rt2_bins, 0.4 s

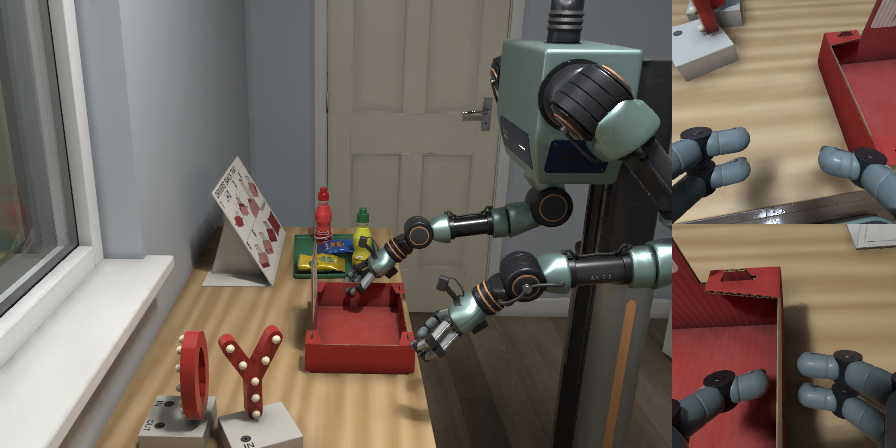R 457 -198 794, 74 2 -67, 1 -100 -2, 18, tips 0 -18 129, 12 17 130, -12 17 130. L 331 222 879, 75 -12 -65, -19 -98 -4, 44, tips 0 31 129, 12 -30 130, -12 -30 131. Base. Camera 478 1304 1485, 0 -95 -32, -100 -1 1

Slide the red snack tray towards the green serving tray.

0 128 128 128 128 127 128 241 128 133 128 128 124 128 128 124 128 128 128 128 128 128 128 166 128 128 128 128 128 128 128 128 128 128 128 128
